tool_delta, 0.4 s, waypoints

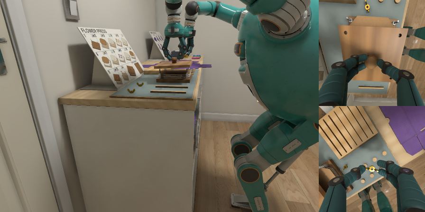R 145 95 1173, -15 98 15, 69 0 72, 27, tips 0 -23 145, 12 20 146, -12 22 147. L 68 93 934, 1 100 0, 97 -1 -23, 21, tips 0 19 144, 12 -18 146, -12 -20 146. Base. Camera 1016, -1 34 94, 100 4 0

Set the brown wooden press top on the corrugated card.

R500500500500500500497t500502499i500499500m500497499 L531499504500501500485t500489496i500507498m500511497 B500500500
